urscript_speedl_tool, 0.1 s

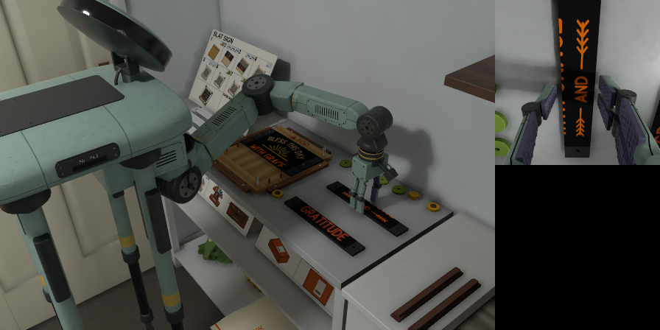R 292 821 1047, 0 100 0, -83 0 -56, 55. Base. Camera 848, -3 55 84, 100 5 0

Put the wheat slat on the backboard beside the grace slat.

speedl(in_tool([-0.001, 0.001, 0.015, 0.00, 0.00, 0.00]), a=5)
rq_move(138)
set_base([0.000, 0.000, 0.00])
